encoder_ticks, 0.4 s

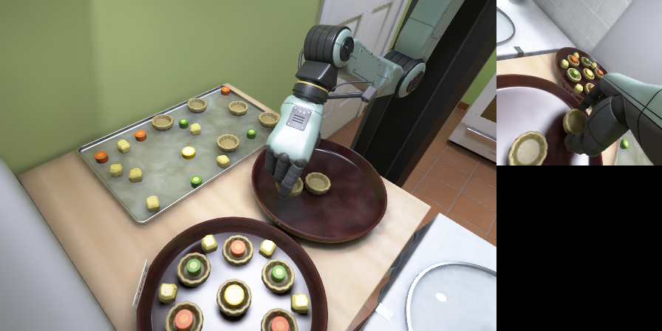R joints 11 7 112 17 -84 -24, 600 -21 64, 4 1 -100, 96 28 4, 30, tips 20 21 149, 20 89 150, 8 52 81, -13 50 71. Torso joints 616. Base. Camera 969 167 511, -54 -44 -71, -68 73 7
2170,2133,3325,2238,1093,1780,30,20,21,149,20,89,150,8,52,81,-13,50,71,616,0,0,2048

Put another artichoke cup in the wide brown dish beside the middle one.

2171,2126,3305,2241,1117,1774,15,20,26,148,20,85,149,8,52,81,-13,49,72,616,0,0,2048
